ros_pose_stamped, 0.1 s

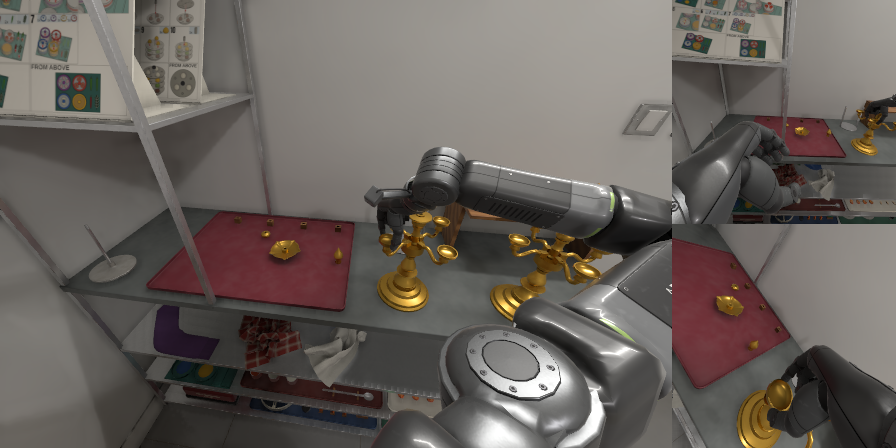R 287 -492 236, -1 -4 -100, 86 -50 1, 25, tips 15 18 124, 15 73 125, 6 44 67, -10 42 59, -22 41 53. L 437 123 365, -30 -63 -71, -78 59 -20, 40, tips 15 -20 124, 21 -74 125, 4 -74 125, -12 -75 122, -27 -77 109. Base. Head -47 33. Camera 61 -66 585, 56 -61 -56, -73 -68 1
right_pose: {position: {x: 0.2869, y: -0.4922, z: 0.2361}, orientation: {x: 0.867, y: 0.497, z: -0.015, w: 0.013}}
right_gripper: {position: 0.0250}
right_thumb: {thumb_x: 0.0151, thumb_y: 0.0183, thumb_z: 0.1244}
right_index: {index_x: 0.0147, index_y: 0.0726, index_z: 0.1254}
right_middle: {middle_x: 0.0065, middle_y: 0.0439, middle_z: 0.0667}
right_ring: {ring_x: -0.0103, ring_y: 0.0419, ring_z: 0.0588}
right_little: {little_x: -0.0216, little_y: 0.0406, little_z: 0.0532}
left_pose: {position: {x: 0.4369, y: 0.1234, z: 0.3654}, orientation: {x: 0.379, y: -0.845, z: 0.245, w: 0.288}}
left_gripper: {position: 0.0395}
left_thumb: {thumb_x: 0.0152, thumb_y: -0.0197, thumb_z: 0.1240}
left_index: {index_x: 0.0210, index_y: -0.0743, index_z: 0.1251}
left_middle: {middle_x: 0.0041, middle_y: -0.0742, middle_z: 0.1250}
left_ring: {ring_x: -0.0124, ring_y: -0.0749, ring_z: 0.1216}
left_little: {little_x: -0.0275, little_y: -0.0767, little_z: 0.1089}
base: {forward: 0.0000, left: 0.0000, turn_left: 0.000}
head: {pan: -0.819, tilt: 0.577}

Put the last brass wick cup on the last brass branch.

right_pose: {position: {x: 0.2872, y: -0.4922, z: 0.2308}, orientation: {x: 0.867, y: 0.497, z: -0.018, w: 0.014}}
right_gripper: {position: 0.0102}
right_thumb: {thumb_x: 0.0157, thumb_y: 0.0250, thumb_z: 0.1236}
right_index: {index_x: 0.0154, index_y: 0.0666, index_z: 0.1244}
right_middle: {middle_x: 0.0065, middle_y: 0.0439, middle_z: 0.0668}
right_ring: {ring_x: -0.0104, ring_y: 0.0420, ring_z: 0.0589}
right_little: {little_x: -0.0212, little_y: 0.0406, little_z: 0.0531}
left_pose: {position: {x: 0.4368, y: 0.1233, z: 0.3655}, orientation: {x: 0.379, y: -0.845, z: 0.245, w: 0.288}}
left_gripper: {position: 0.0396}
left_thumb: {thumb_x: 0.0153, thumb_y: -0.0195, thumb_z: 0.1241}
left_index: {index_x: 0.0210, index_y: -0.0744, index_z: 0.1251}
left_middle: {middle_x: 0.0041, middle_y: -0.0743, middle_z: 0.1251}
left_ring: {ring_x: -0.0124, ring_y: -0.0746, ring_z: 0.1216}
left_little: {little_x: -0.0274, little_y: -0.0773, little_z: 0.1089}
base: {forward: 0.0000, left: -0.0001, turn_left: 0.000}
